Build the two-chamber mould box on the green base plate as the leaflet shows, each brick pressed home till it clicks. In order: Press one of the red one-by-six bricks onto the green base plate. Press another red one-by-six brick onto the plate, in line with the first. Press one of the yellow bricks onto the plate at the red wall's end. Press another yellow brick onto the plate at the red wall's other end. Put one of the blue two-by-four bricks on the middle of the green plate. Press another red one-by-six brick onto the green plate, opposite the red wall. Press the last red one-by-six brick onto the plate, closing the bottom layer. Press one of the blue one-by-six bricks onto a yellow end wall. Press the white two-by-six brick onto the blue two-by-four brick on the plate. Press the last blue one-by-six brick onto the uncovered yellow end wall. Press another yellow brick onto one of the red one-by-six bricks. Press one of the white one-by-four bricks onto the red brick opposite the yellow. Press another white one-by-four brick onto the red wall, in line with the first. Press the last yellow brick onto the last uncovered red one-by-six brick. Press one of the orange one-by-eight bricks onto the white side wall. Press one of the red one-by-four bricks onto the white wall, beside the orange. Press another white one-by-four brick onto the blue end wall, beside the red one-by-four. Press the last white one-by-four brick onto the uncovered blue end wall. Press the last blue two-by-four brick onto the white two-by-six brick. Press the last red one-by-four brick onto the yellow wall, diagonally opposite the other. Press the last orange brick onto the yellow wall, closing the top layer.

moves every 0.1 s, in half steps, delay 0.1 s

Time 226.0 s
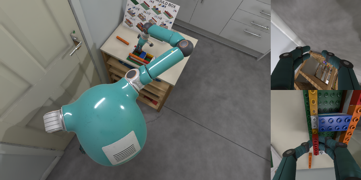C566 R515753448481598508451498413010t500486645i512512646m488512646e572676389 L394900269505566425579543544030t500524646i512477647m488477647e387787307

R500522500t500517492m500485494
Rt500519491
Rt500520491i500484494m500484494
Rt500521490i500482493m500483493
Rt500522489i500481492m500482492
Rt500517493i500486495m500486495
R501512498t500506498i500495499m500495499
R501502498t500499500i500501500m500501500
R500502500t500498500i500502500m500502500
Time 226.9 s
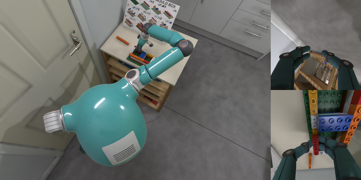C566 R515753448481598508451498413011t500485645i512513646m488513646e572676389 L394900269505566425579543544030t500524646i512477647m488477647e387787307

R500498500t500497500i500503500m500503500
R500486500t500496500i500504500m500504500
R499472502
R491458509t500497500i500505500m500505500
R477450519499502497500i500504500m500504500
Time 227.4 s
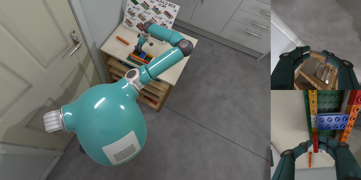C566 R515749449481598507451497413020t500480645i512517646m488517646e572676389 L394900269505566425579543544030t500524646i512477647m488477647e387787307

R449458543496506494500t500498500
R427474568494508490500i500502500m500502500
R413490581493510487500
R411500582494510486500e406554618
R413516577494510486500e396544602
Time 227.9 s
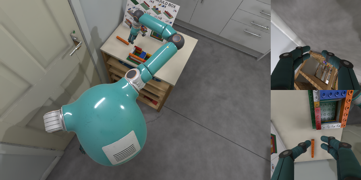C566 R501742462488599505446498416026t500478645i512521646m488521646e562684409 L394900269505566425579543544030t500524646i512477647m488477647e387787307

R420532569496510487500
R442550551497508489500
R465558534496504494500t500499501
R485550517497502496500
R495536506501502498500
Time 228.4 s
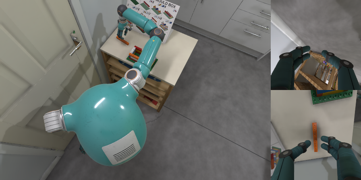C566 R483753479500600499439499421027t500477645i512521646m488521646e537696429 L394900269505566425579543544030t500524646i512477647m488477647e386787307

R497522501
R498514499
R500506500
hold
R500502500
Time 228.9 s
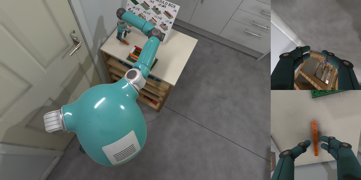C566 R482757479500600500439500421028t500477646i512521646m488521646e537697429 L394900269505566425579543544030t500524646i512477647m488477647e386787307

hold
R500500500
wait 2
R502504501
R504512502
R504522502
